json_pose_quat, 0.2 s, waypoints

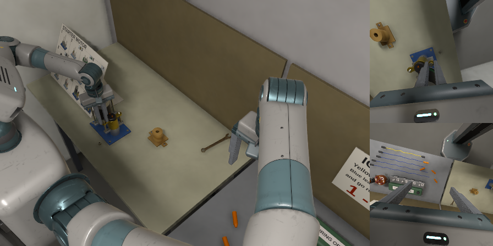R 424 -428 537, 0 0 -100, 0 100 0, 128. L 441 316 128, 0 0 -100, -97 24 0, 17. Base. Camera 11 -585 1202, 47 45 -76, 69 -72 1
{"right": {"position": [0.424, -0.428, 0.537], "rotation": [0.001, 0.000, -1.000, -0.001], "gripper": 0.128}, "left": {"position": [0.441, 0.316, 0.128], "rotation": [0.002, 0.615, -0.789, 0.000], "gripper": 0.017}, "base": [0.000, 0.000, 0.000]}

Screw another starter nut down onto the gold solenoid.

{"right": {"position": [0.424, -0.429, 0.537]}, "left": {"rotation": [0.000, 0.453, -0.892, 0.003], "gripper": 0.000}}
